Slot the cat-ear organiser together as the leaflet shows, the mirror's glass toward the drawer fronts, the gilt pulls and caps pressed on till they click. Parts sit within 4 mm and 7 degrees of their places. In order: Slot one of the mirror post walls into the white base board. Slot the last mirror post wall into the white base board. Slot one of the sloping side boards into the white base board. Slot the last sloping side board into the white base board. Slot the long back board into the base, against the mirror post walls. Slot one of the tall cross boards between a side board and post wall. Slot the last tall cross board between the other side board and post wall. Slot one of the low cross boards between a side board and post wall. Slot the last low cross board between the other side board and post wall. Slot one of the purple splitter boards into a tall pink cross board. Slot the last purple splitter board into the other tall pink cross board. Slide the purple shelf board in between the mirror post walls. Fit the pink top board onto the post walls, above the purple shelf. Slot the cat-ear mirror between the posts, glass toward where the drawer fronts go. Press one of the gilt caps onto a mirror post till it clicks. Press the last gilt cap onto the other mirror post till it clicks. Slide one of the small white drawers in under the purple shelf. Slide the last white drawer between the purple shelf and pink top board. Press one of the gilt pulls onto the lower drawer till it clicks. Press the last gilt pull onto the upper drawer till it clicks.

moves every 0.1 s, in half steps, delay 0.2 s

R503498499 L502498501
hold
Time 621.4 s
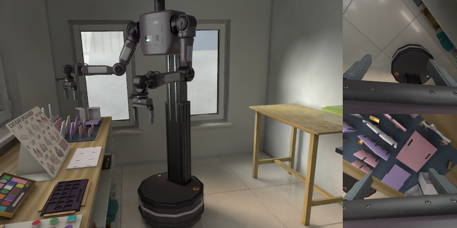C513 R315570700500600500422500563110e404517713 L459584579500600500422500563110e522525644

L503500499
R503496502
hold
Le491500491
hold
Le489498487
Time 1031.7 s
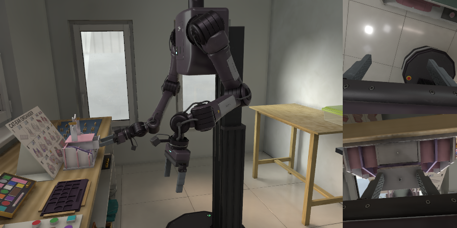C513 R401607562405526482519500402064e498543625 L497606447484599494466500594110e567540504

R489498497
R487498498
R487498498
R489500497
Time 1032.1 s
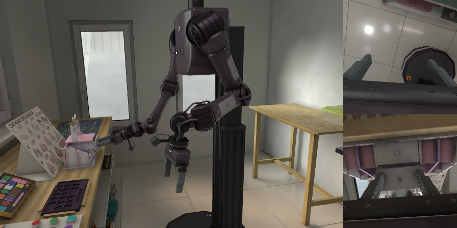C513 R399607562405526481519500402064e497543624 L497606447484599494466500594110e567540504

R493500498
R496498499
R496498501
hold
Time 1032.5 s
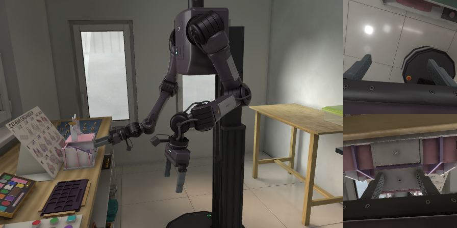C513 R396607561405526481519499402064e496543622 L497606447484599494466500594110e567540504

R498498501
R500498500
hold
hold
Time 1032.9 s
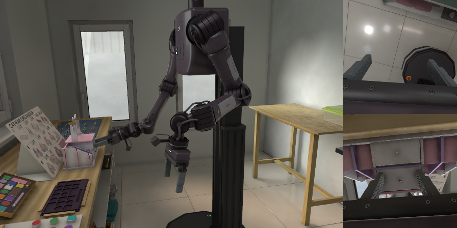C513 R395607561405526481519499402064e495543622 L497606447484599494466500594110e567540504

R520490504
R536482510500500500497
R537470524501500496497
R523462543502500491493
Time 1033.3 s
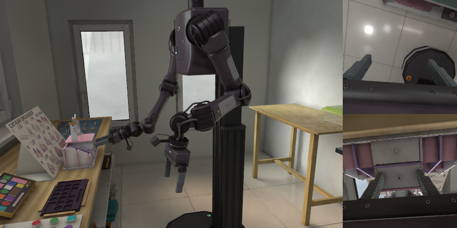C513 R399605562405526482519499402064e498543625 L497606447484599494466500594110e567540504

R499478567502500487500
R475502585502500480495
R465512592504500478500
R466510594506500477496
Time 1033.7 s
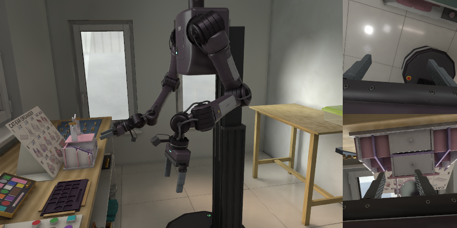C513 R399601575409537482519499402052e498536640 L497606447484599494466500594110e567540504

R470510593506500477500
R470510595503500476495
R470510595503500476500
R468508593506502477495
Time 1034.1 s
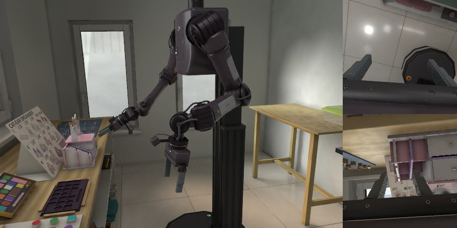C513 R392604596416552484519499402043e495525652 L497606447484599494466500594110e567540504

R468508593506502477500
R469510591503500476496
R472508588503500476500
R474506581504500480500
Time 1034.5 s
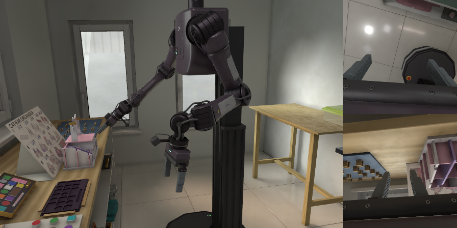C513 R384607617427567486518499402034e491518657 L497606447484599494466500594110e567540504

R480504565504500484500
R487502546503500489500
R494500523502500493500
R499498504501500498497
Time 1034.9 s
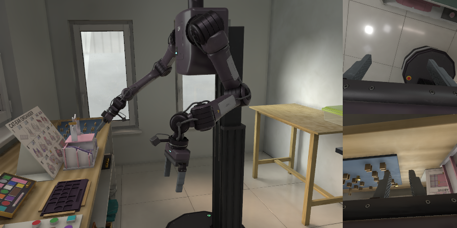C513 R379608632436576488517499402034e486515657 L497606447484599494466500594110e567540504

hold
hold
hold
hold
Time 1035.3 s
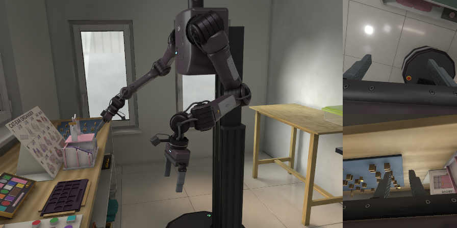C513 R379608632437576488517500402031e485515657 L497606447484599494466500594110e567540504

hold
hold
hold
R503498497
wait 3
B502497500
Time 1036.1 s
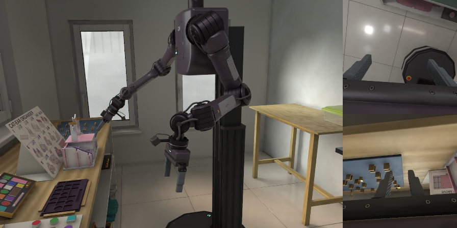C513 R379608632436576489517500402031e485515657 L497606447484599494466500594110e567540504

B508489500
R500498500 B516478501
B525468501
B531460501
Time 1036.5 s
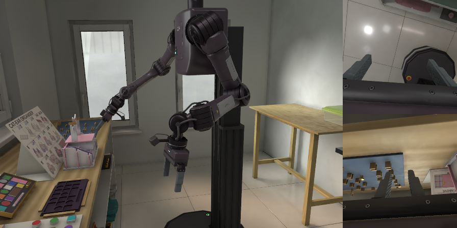C513 R377607634436576489517500402031e484515659 L495606449484599494466500594110e566540506

B535454501
B536452501
B535454501
B532458501
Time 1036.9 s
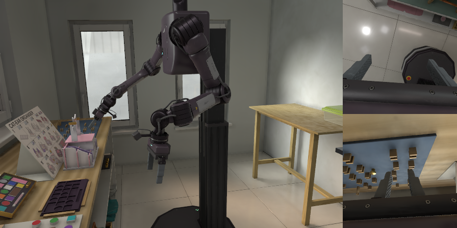C513 R356609652437577488518500402031e463515677 L475606468484599494465500594110e545540525

B527464501
B520473500
B512484500
hold
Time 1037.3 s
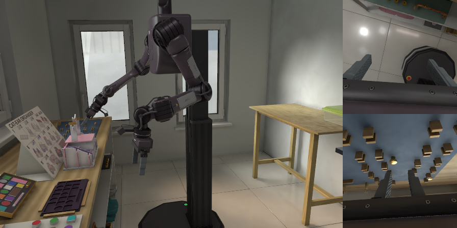C513 R341609665437577488518499402031e448514691 L460606481484599494465501594110e531540538

hold
hold
hold
hold
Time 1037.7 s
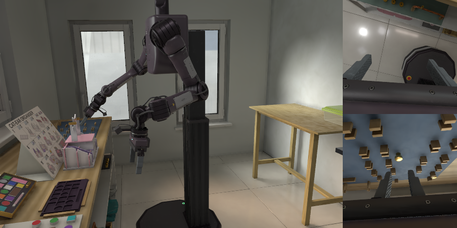C513 R341607666436576488518500402031e447514692 L460606482484599494465500594110e529540540

hold
hold
hold
hold
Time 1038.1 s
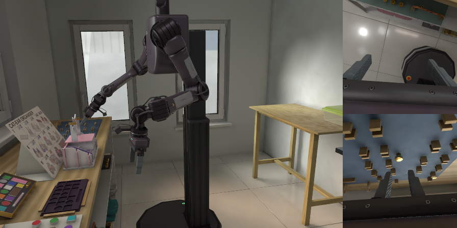C513 R340608666437576488518500402031e446515692 L459606482484599494465500594110e529540540

hold
R501512498
R501526498
R503528497
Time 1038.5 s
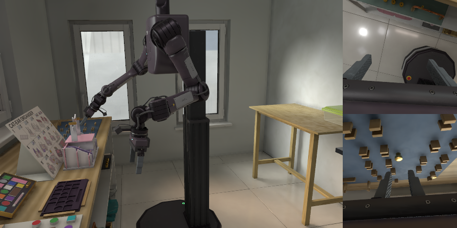C513 R340609666437576488518500402031e446515691 L460606482484599494465500594110e529540540

R504520499
R504514499
R504508499
R502504499
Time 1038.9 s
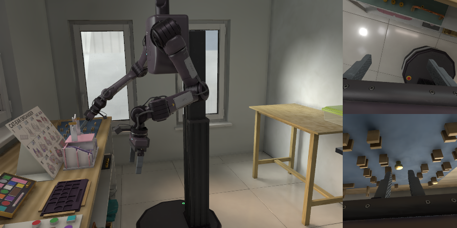C513 R340615666437576488518500402031e445518689 L459606482484599494465500594110e529540540

hold
hold
hold
R495506497
R486516496
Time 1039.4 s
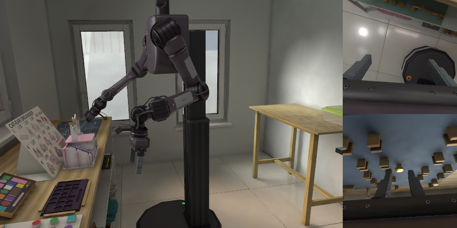C513 R340615666437576488518500402031e445518688 L459606482484599494465500594110e529540540

R484520496
R486516496
R489514497
R491512498
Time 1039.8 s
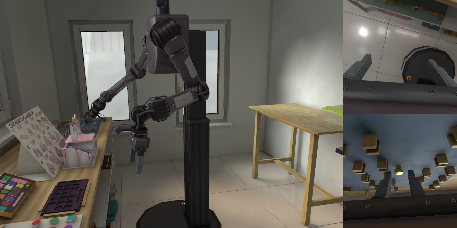C513 R337619666437576488518500402031e442521683 L459606482484599494465500594110e529540540

R495506497
hold
hold
R502498499500500500469
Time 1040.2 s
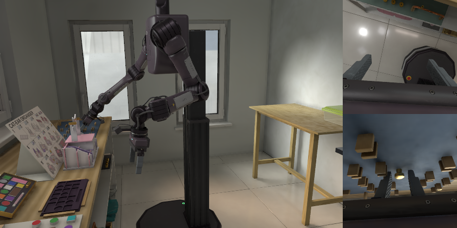C513 R335622665437576488518500402031e440523680 L459606482484599494465500594110e529540540

hold
hold
R502496499
hold
hold
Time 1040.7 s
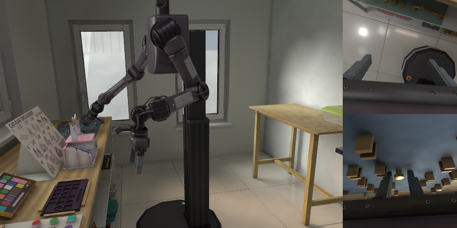C513 R335622665437576488518500402019e440523680 L460606482484599494465500594110e529540540

R502496499
R502482499
R502466499
R502458499
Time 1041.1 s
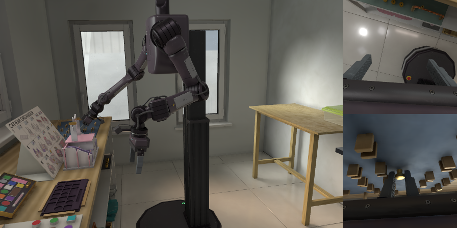C513 R335620665437576488518500402018e440522681 L459606482484599494465500594110e529540540

R504460499
R504474499
hold
hold
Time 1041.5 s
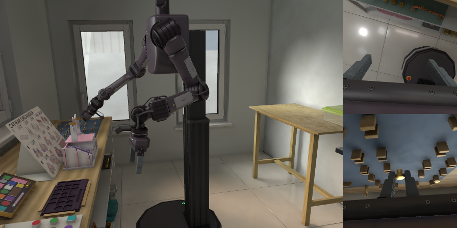C513 R336613665437577488518500402018e442518686 L460606482484599494465500594110e529540540

hold
R501484498
R503470497
R504468499
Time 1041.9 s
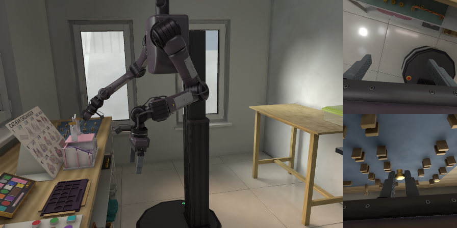C513 R335612665437576488518500402018e442518687 L459606482484599494465500594110e529540540

R504472499
R502482499
hold
hold
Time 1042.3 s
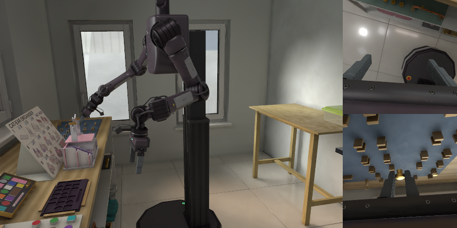C513 R336606665437577488518500402018e443515690 L460606482484599494465500594110e529540540

hold
B500501499
B499509489
B498523472
B498535456
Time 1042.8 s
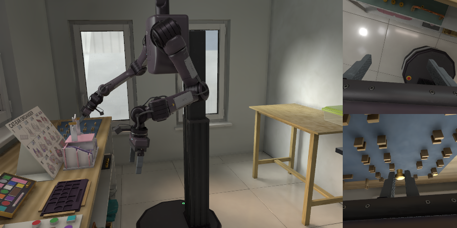C513 R336607665437576488518499402018e445515689 L459606482484599494465500594110e529540538

B498541450
B498538454
B499527467
R499504507 B500511485
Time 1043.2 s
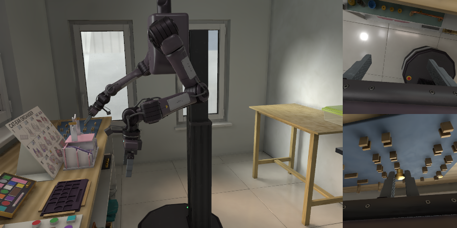C513 R352606671436576497505500400018e464515681 L450606473483599496478500598110e526540519

hold
hold
hold
hold
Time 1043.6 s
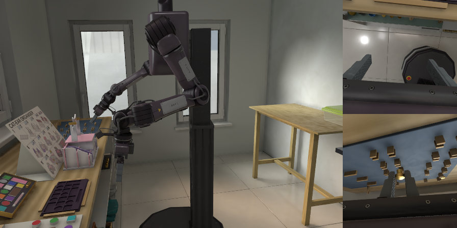C513 R356607673436577499501500400018e466515679 L446606471483599497482500598110e525540516

hold
hold
hold
hold
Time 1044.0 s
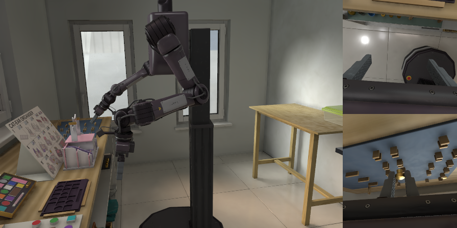C513 R356606673436576499501500400018e467515679 L446606471483599497482500598110e525540516

hold
R514500479490510498500 L484484504501502506495
R525502456479522497500 L463466507499502512486
R534504438468532498500 L445448512498504519500
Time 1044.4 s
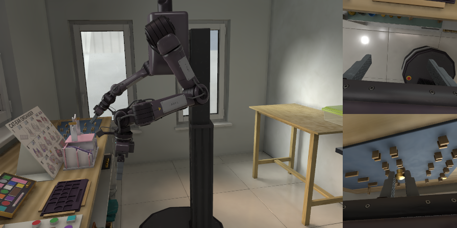C513 R356607674436577499501500400018e467515679 L446606472483599497482500598110e525540516

R539506427461540497500 L430434517498504523480e484508490
R544508422458542496500 L423428521497504526500e482510482
R545508419458542496500 L420426520497506526490e470514493
R545508419458542496500 L419426521498506528500
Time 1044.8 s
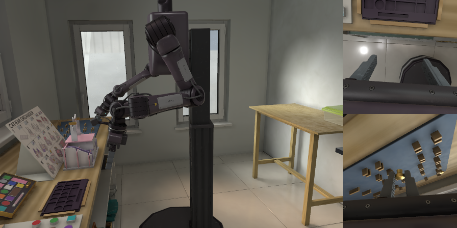C513 R364608659437577496474473407018e474519679 L432593475468595496485499599086e520542516

R543508420458544496500 L419424521498506528490
R545510419455544496500 L420422520498506528500
R545508419456542497500 L420422520497506526490
R545508419458542496500 L420422520497504526500
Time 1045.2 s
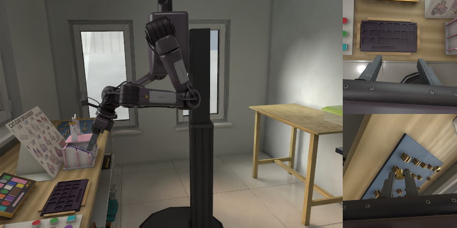C513 R373610642437577491446448434018e482525675 L414577480450586496490499599066e512545516

R545508419457542495500 L420422520498504528491
R543506420457542495500 L420422520498506528500
R543506420458542496500 L422422523498506528493
R543508420458544496500 L422428532497508526500
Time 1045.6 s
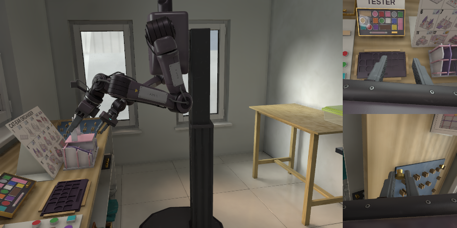C513 R383612624436576486428435475018e491532668 L396560485433574497494499600047e504547513

R545508419458544496500 L429438547498510523492
R543506420458542496500 L452470569496514515500
R544508422456542497500e551528428 L475506589496518506500
R546508421456544497500e551524423 L503538595497520495500
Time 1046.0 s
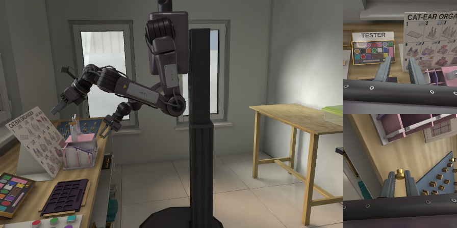C513 R391614609434573484425436516018e499537659 L381547492422563500499499600032e500548509

R544506422458544496500e546518423 L522556592496520488500
R541506421458542496500 L530564590496518488500
R543508420458542496500 L529564589497518486497
R544508422458542496500 L529564589497518486497
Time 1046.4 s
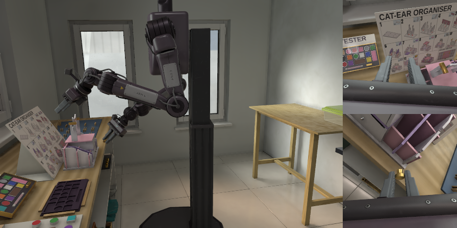C513 R401616590430569483438453563018e512543639 L380555514425565510515502599032e506546497

R542508423458542496500 L529562589497518486500
R538508428458542496500 L530564588497518486500
R529506432461538497500 L529562589497516486500
R495504449471528496500 L526562588497516486500
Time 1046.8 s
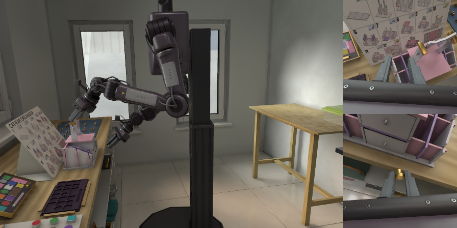C513 R410618573426566484463480591018e520542621 L386569533435574518528502596029e504546492

R459502467481518498500 L521566586497516486500
R447500484490508498500 L496572573498512492500
R458500496 L476574555500506496500
R474498502500500500500 L479556530
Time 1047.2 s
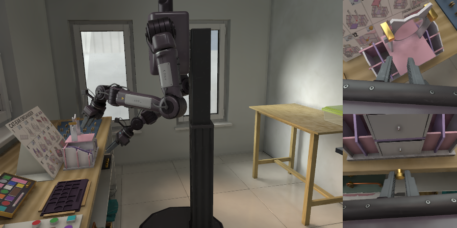C513 R407619563424564486481499598018e515543610 L390584552445580523539500592029e496547493

R487498502 L493534513
L500520500
R500498500 L504512498
L502510499
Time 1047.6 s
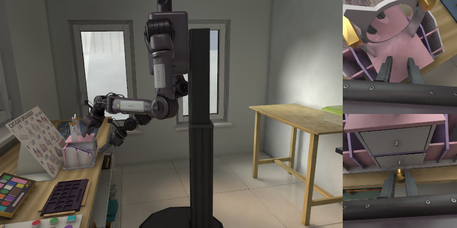C513 R401619563425564486481500598018e512544609 L386595557446581524541500591029e492548496

L503512501
L502518499
L502522499
hold
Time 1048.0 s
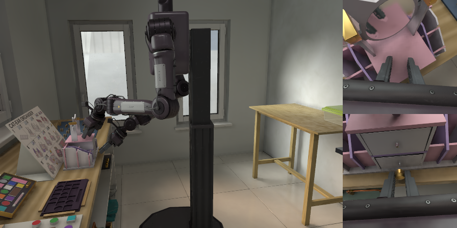C513 R401619563425564486481500598018e512544609 L386596558445580525541500591029e492548496

hold
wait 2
R499500503
R499502503
hold
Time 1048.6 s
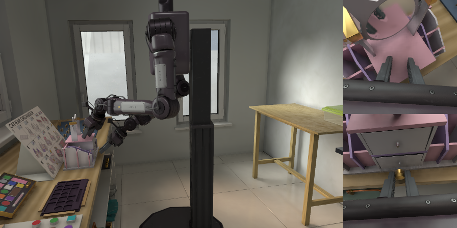C513 R401619563424564486481500598018e512544609 L386596558445580525541500591029e492548496

R498500501
hold
hold
R496498500
R491498500
